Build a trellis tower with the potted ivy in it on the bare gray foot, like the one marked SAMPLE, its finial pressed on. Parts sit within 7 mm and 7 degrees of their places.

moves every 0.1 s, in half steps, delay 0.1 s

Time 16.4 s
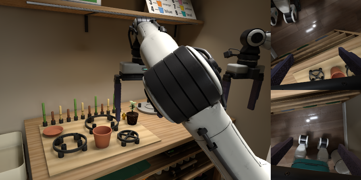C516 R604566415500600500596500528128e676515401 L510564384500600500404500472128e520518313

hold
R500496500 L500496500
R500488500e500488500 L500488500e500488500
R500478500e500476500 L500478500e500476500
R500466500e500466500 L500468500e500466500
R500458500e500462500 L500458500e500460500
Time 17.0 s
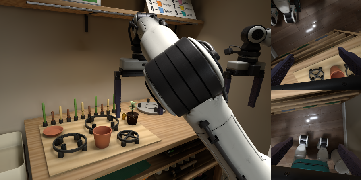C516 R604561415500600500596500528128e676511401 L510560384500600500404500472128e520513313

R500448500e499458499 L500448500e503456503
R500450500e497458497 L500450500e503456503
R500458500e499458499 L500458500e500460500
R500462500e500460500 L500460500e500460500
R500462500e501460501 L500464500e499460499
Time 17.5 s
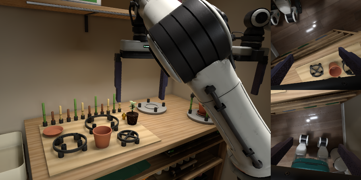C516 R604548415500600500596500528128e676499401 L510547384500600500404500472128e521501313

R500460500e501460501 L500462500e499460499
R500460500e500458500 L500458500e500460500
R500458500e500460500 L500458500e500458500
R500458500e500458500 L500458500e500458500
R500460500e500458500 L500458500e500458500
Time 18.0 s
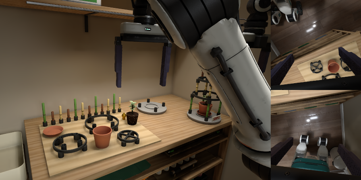C516 R604537415500600500596500528128e676488401 L510536384500600500404500472128e521490313

R500460500e500458500 L500460500e500460500
R500462500e500460500 L500462500e499460499
R500462500e500460500 L500462500e500460500
R500460500e500460500 L500460500e500460500
R500460500e500460500 L500460500e500460500
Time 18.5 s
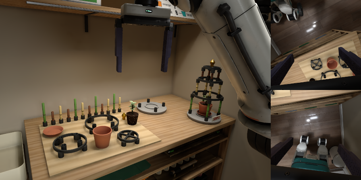C516 R604526415500600500596500528128e676477401 L510524384500600500404500472128e521479313

R500462500e500460500 L500462500e499460499
R500468500e503460503 L500468500e497462497
R500476500e503468503 L500478500e497468497
Re501484501 L500490500e499484499
hold
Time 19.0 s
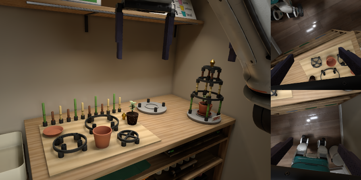C516 R604519415500600500596500528128e676468401 L510517384500600500404500472128e520470313

hold
hold
hold
B501500500
B508500500
B520500500
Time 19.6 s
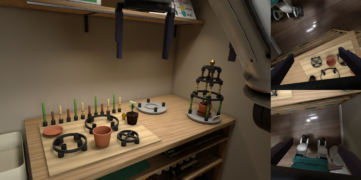C516 R604518415500600500596500528128e676468402 L510517385500600500404500472128e520470314

B533500500
B544500500
B552500500
B558500500
B562500500
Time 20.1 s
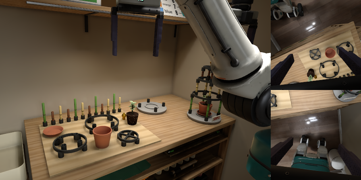C516 R597519439500600500596500528128e669468426 L503517409500600500404500472128e513470337

B564500501
B562500501
B558500500
B552500500
B544500500
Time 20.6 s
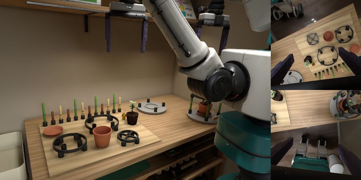C516 R588519471500600500596500528128e660468457 L493517441500600500404500472128e504470369

B534500500
B522500500
B510500500
hold
hold
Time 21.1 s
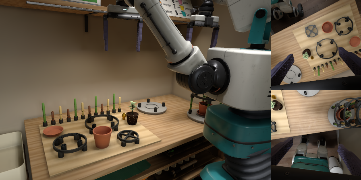C516 R585519481500600500596500528128e657468468 L490517451500600500404500472128e501470379

hold
hold
hold
hold
hold
R519500515 L490510507504502507487e489510494
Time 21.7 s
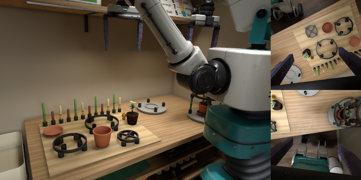C516 R585519481500600500596500528128e657468468 L490517450500600500404500472128e501470379

R541500532 L479520516509502514500e477522489
R561500549 L471532524514504522500
R577500561 L462540530519504527500
R584502566e562516516 L454548536522506529500
R584500566e560514511 L451552539524508529500
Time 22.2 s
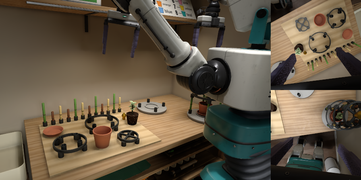C516 R600519493500600500596501528128e671471472 L483525456482598512405486474115e496476374

R578498563e552516509 L448554539526510528500
R571500556e543516508 L448554539526510525500
R556500543 L448550536526510525500
R537500531 L447544532524510527500
R519500515 L448536527524510527500
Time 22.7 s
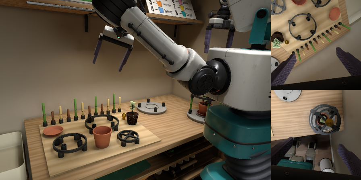C516 R619519508499600500596501528128e682475474 L467541468459583538409465477115e488488367

L449528526524510527500
L451516525524510529500
L452508523523512528500
L455500520520514528500
L456496519520514528500
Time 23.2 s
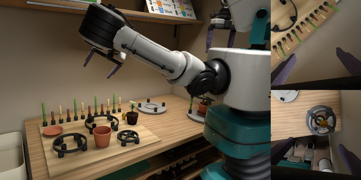C516 R620519509500600500596500528128e682475474 L455545474447562558417450477115e484501359

L459492519520516528500
L463492520517520528500
L466494517512522528500
L470498516507524527500
L475506514504528524500
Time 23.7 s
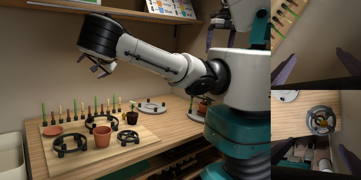C516 R620519509500600500596500528128e682475474 L445544479446538576428432483115e485505354

L479514513502530521500
L480520509497530520500
L485526507496532518500
L487532504495532517500
L490536502493532516500
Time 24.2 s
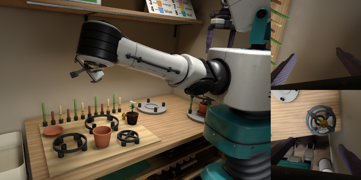C516 R620519509500600500596500528128e682475474 L440549482464530589441419503115e484509353

L491536497492534514500
L493536493492534514500
L493536490493534513500
L494536489493534513500
L493536485494534514500
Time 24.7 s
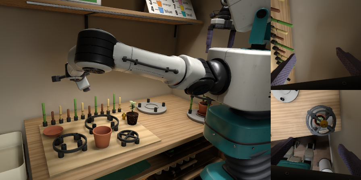C516 R620519509500600500596500528128e682475474 L437559480490533594457413526115e481513357

L493536482494534514500
L490540476492532514500
L487546473486530514500
L481556470480524514500
L476566471473518513500
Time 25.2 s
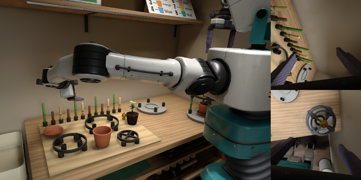C516 R620519509500600500596500528128e682475474 L434571474513543590480413544115e477522364

L474568472468510513500
L476566473465502513500
L477558475465498513500
L477552478465494513500
L479542482465492516500
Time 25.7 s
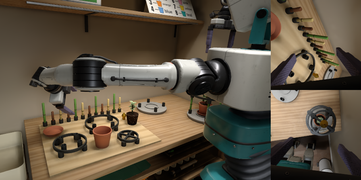C516 R620519509500600500596500528128e682475474 L428588466511569571493429570115e475529369

L481534485468490519500
L484526485469488520500
L487524485469488520500
L487518487471488522500
L487514487472488520500
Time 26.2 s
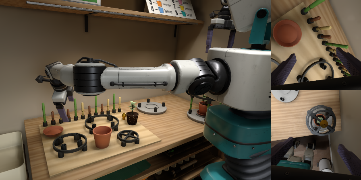C516 R620519509500600500596500528128e682475474 L424597462492588547495452588115e475531371

L489512486473488521500
L491512486473486524500
L491512486473486524500
L489510486476484524500e497522525
L489510486476484524500e499520527
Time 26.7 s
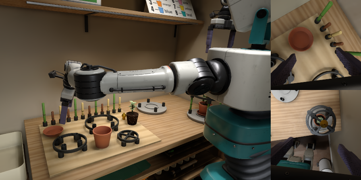C516 R620519509500600500596500528128e682475474 L421600458468592522491474596115e474537376

L490510485476484524500
L490512485476484524500
L490514487476484524500
L491514492478484523500
L494512492479486521500
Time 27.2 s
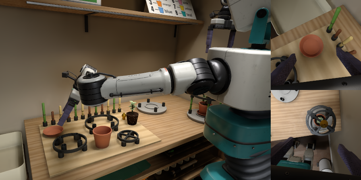C516 R620519509500600500596500528128e682475474 L418603454445583493478494597115e475545387

L496508493483490517500
L497506497489494511500
L499504499496496507500
hold
hold
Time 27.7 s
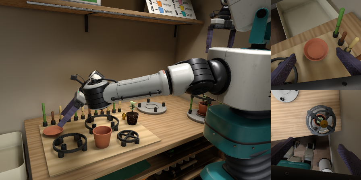C516 R620519509500600500596500528128e682475474 L417605454438576483473500596115e476549392

hold
L491510497
L483520495
L474530492
L472536492
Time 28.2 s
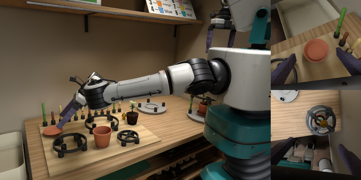C516 R620519509500600500596500528128e682475474 L415607453438576483473500596115e476550392

L469538492
L470536493
L476530493
L483522495
L490512496
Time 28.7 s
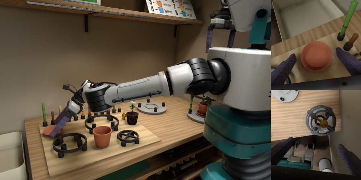C516 R620519509500600500596500528128e682475474 L407617450438577482473500596115e477553394

L497504500
hold
L500500500500500500470
L500500500
hold
hold
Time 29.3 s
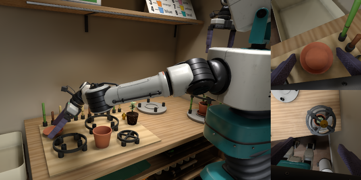C516 R620519509500600500596500528128e682475474 L406618450438576483473500596113e477553394

hold
hold
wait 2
L500486500500500500490
L504470501500502500500
L523458511500506500500e491476489
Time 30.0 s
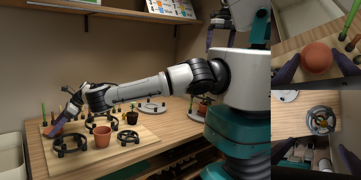C516 R620519509500600500596500528128e682475474 L406616450438576483473500596091e477552393

L544454526500512500500
L564452538499518499500
L575454546499524499500
L581456551500526500500
L583460556500526500500
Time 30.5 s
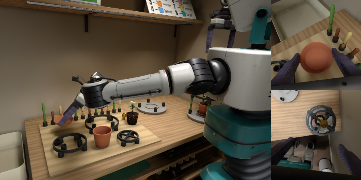C516 R620519509500600500596500528128e682475474 L422603459436576493489500599091e475547390

L584464560499528499500
L584468563499530499500
L583472564500532500500
L584474566501532499500
L587478566501532499500
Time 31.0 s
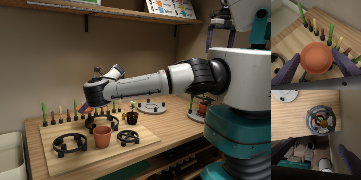C516 R620519509500600500596500528128e682475474 L445594476436576511517500598091e476548396

L586480567500534500500
L586482567500534500500
L587484568500534500500
L586488570500534500500
L586492570500536500500
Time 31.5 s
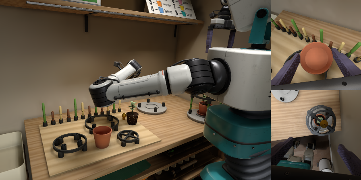C516 R620519509500600500596500528128e682475474 L471589497444577532550500586091e479552407

L587494571501536499500
L588496570501534499500e519504546
L587500571500534500500
L586502570500534500500
L586506570501534499500
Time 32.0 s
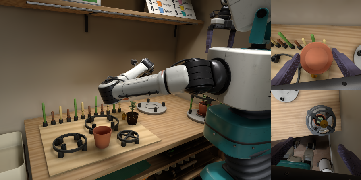C516 R620519509500600500596500528128e682475474 L492588514456577547573501568091e486554421

L586510570501534499500
L586516570501532499500
L584518571501530499500
L583524570501530501500
L580530567501528501500
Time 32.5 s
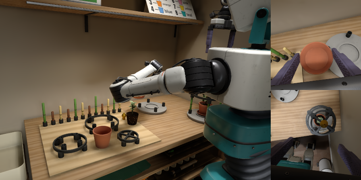C516 R620519509500600500596500528128e682475474 L516592534473577558590500543091e496557434

L577540564501526499500
L571544561501524499500
L557550550501520499500
L543550539501516499500
L527544524501512499500
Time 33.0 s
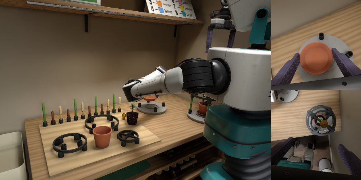C516 R620519509500600500596500528128e682475474 L535605551487577563598500521091e507560443

L514534511500508500500
L504518504
hold
hold
hold
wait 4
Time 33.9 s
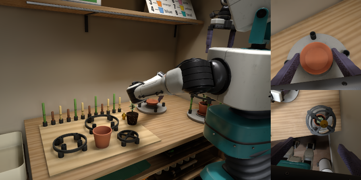C516 R620519509500600500596500528128e682475474 L537610553489577563598500517091e509562444

L499510499506500500500
L499518499510500501500
L500522500
L500520500
L500520500
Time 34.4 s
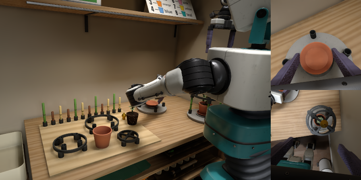C516 R620519509500600500596500528128e682475474 L537614552489574566598500517091e509565442

L500516500
L500508500
hold
L501506499500500500500
hold
hold
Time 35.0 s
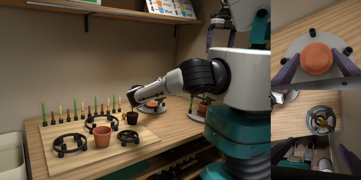C516 R620519509500600500596500528128e682475474 L537615553488573567599500517091e509566441

L501506499499500499515
hold
hold
hold
hold
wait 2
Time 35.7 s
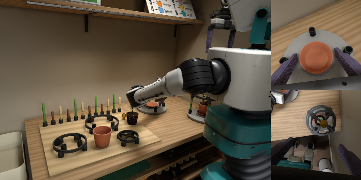C516 R620519509500600500596500528128e682475474 L537616552489574567599500517106e509566441

hold
hold
L501486493
L501470484500502500500
L503450475501504501500
L502434466501510501506
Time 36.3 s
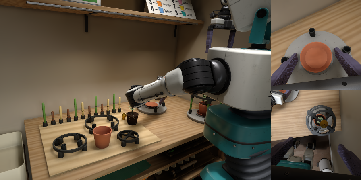C516 R620519509500600500596500528128e682475474 L537612550489574567599500516106e506564440

L499424452500516500500
L491420438500520500500
L482424427503524500500e429460441
L478434420503526500500
L472444414501528499500
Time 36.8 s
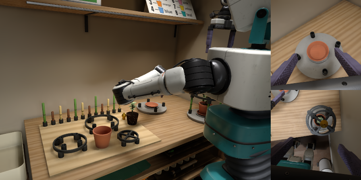C516 R620519509500600500596500528128e682475474 L535591534501572570600500499106e489556426

L468452410501530499500
L462458407501530499500
L461466406501530499500
L458472406501530499500
L455478403501530499500
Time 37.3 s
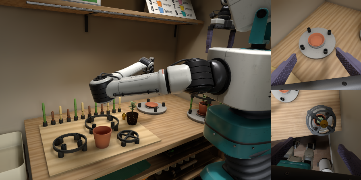C516 R620519509500600500596500528128e682475474 L526580509520570568596500472112e475544395

L452482403501530499500
L451486404501530499500
L448490404501530499500
L444496406501528499500
L442500407503526497500
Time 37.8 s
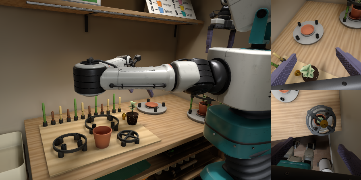C516 R620519509500600500596500528128e682475474 L513576483539569562585500447112e477525364

L441504406503526497500e528460437
L438508409501526499500
L437512410501526499500
L437518410501524499500
L435524412501524499500
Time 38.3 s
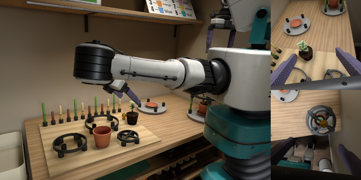C516 R620519509500600500596500528128e682475474 L497578458553567552570500428112e483517351

L431530416500522497500
L430536420500520497500
L430544426501520499500
L430550431500518500500
L433558443499516499500
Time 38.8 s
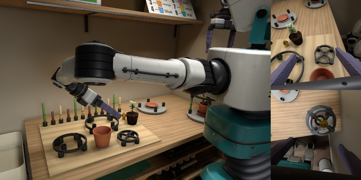C516 R620519509500600500596500528128e682475474 L477588434565564541553501415112e481520354

L440560458499512499500
L457554475499508501500
L474542489499506501500
L487524496499504501500
hold
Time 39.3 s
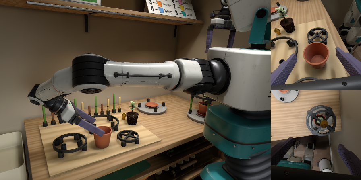C516 R620519509500600500596500528128e682475474 L467599428568563536547500412112e477527363

hold
hold
L510508504
L520516508
L527524512
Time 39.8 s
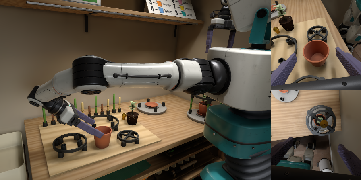C516 R620519509500600500596500528128e682475474 L469601429568564536546500411112e477527363

L530526515
L527524512
L520518508
L510510504
hold
